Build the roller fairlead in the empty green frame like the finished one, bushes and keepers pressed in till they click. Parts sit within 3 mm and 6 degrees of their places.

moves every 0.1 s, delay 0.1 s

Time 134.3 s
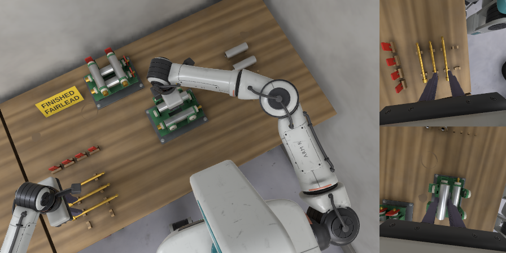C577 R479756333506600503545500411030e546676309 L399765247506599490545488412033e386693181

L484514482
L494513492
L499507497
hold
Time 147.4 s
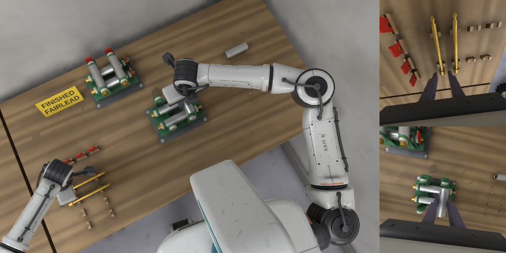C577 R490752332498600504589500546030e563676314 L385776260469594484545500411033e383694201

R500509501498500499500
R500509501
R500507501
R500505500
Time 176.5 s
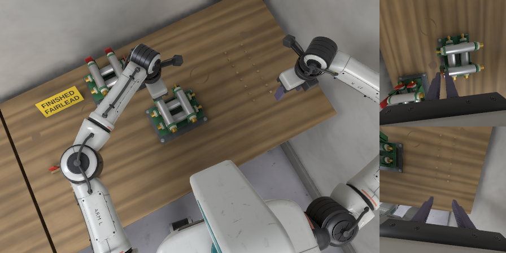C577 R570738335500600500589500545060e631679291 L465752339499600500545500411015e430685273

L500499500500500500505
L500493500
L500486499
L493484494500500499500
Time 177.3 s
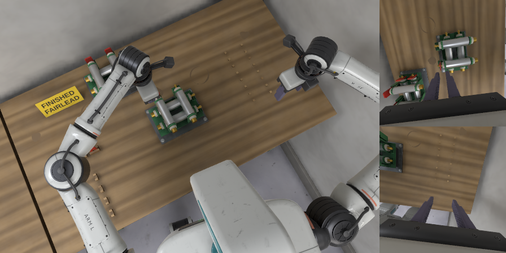C577 R570738335500600500589500545060e631679291 L457747333503600502545501411020e415684264

L460511470502500495500
L460510470502500495500
L460511470501500495500
L460511470501500495500
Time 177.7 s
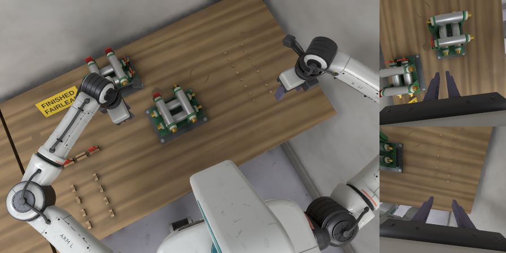C577 R570738335500600500589500545060e631679291 L439751319511599506545501411020e397688246

L460510470502500495500e474508454
L460511470502500496500e478505453
L461511470502500496500
L464512473502500495500
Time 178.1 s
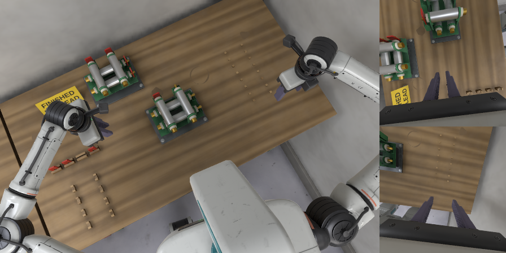C577 R570738335500600500589500545060e631679291 L421756306518598510545501411020e387691225

L467514476501500496500
L478515484501500498500
L490516492
L497511498
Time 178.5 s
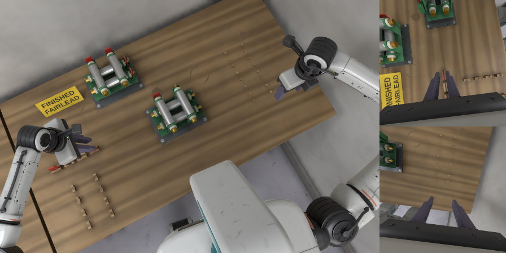C577 R570738335500600500589500545060e631679291 L410762298523597512545500411020e384695215

hold
hold
L500506500
L499512500500499499500
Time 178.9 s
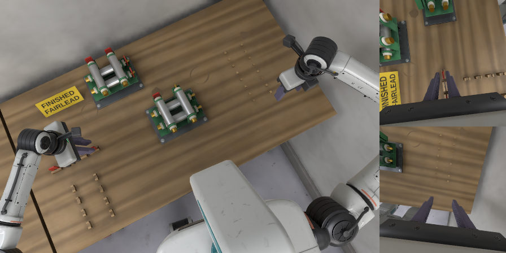C577 R570738335500600500589500545060e631679291 L409764297523597512545500411020e384695215

L499514500
L499512500
L500507500
hold
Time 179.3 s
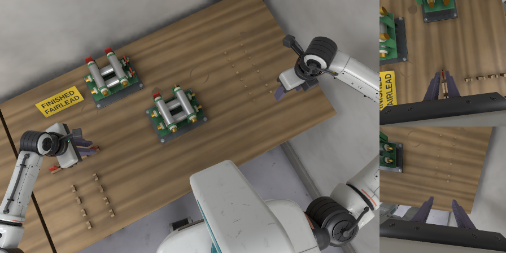C577 R570738335500600500589500545060e631679291 L409770297524596512546500411020e384697215

hold
L500500500500500500480
hold
hold
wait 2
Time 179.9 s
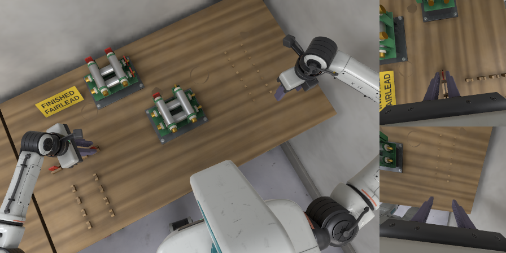C577 R570738335500600500589500545060e631679291 L409770297524596512546500411004e384697215

hold
L500498500
L500492500
L501483500
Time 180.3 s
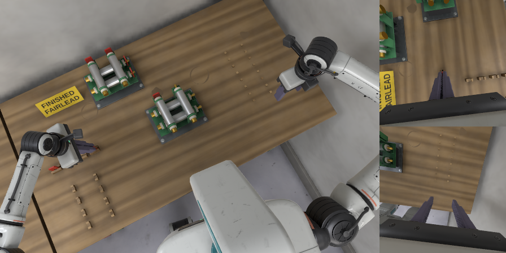C577 R570738335500600500589500545060e631679291 L409769297524596512546500411003e384696215

L504471503
Re500500500 L509463506e501487507
L522468515e504486519
L535477524
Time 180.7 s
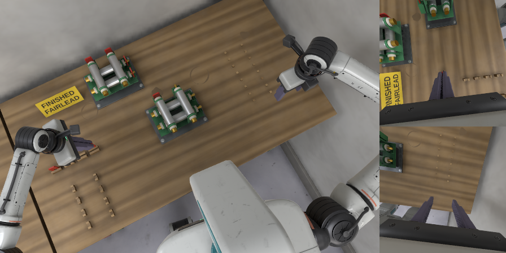C577 R570738335500600500589500545060e631679291 L412756299523596512546500411003e385692218

L542482529
L543483531
L544484530
L544484530
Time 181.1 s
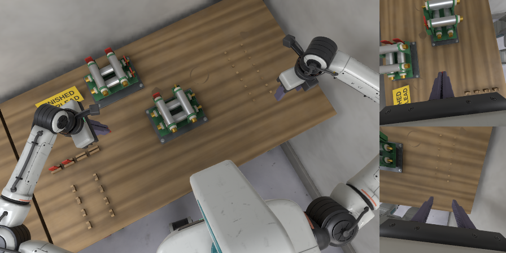C577 R570738335500600500589500545060e631679291 L430748312523597511546499411003e391689235

L544485531e523488539
L544485531
L544484530
L543484530
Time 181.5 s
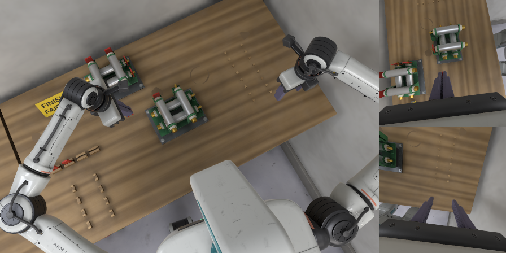C577 R570738335500600500589500545060e631679291 L447743323523597511546499411003e399685248

L543485530
L544486531e540489533
L545491532501500501500
L543498530
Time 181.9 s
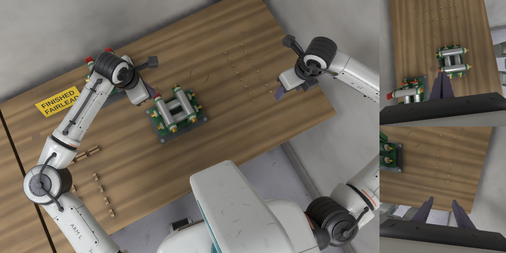C577 R570738335500600500589500545060e631679291 L469735338523597511546499411003e421681267

L534510524
L523519517
L511522508
L503519503
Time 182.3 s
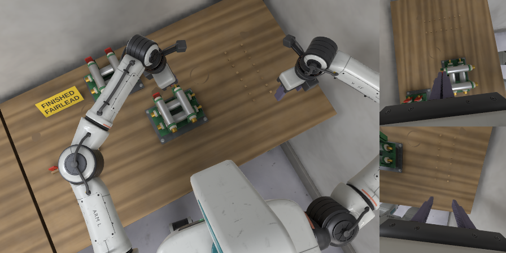C577 R570738335500600500589500545060e631679291 L483740347523597511545500411003e432684274

L500510500
hold
L500500500
hold
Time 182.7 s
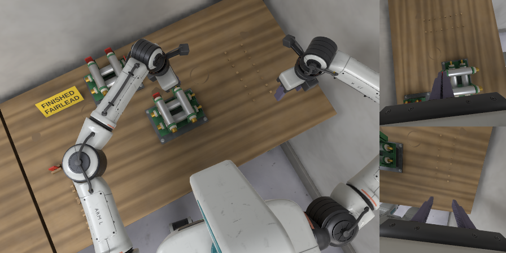C577 R570738335500600500589500545060e631679291 L483744348523597512546500411003e432686274

L500501500
L499504499499501500500
L498507499
L499509500
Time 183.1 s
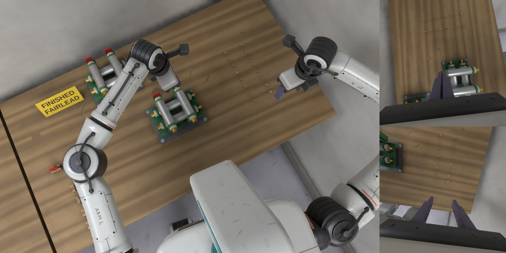C577 R570738335500600500589500545060e631679291 L482746347523597511545499411003e432687274

L500510500e500502501
L500511500e499503500
L500510500e499504500
L500510500e499505500
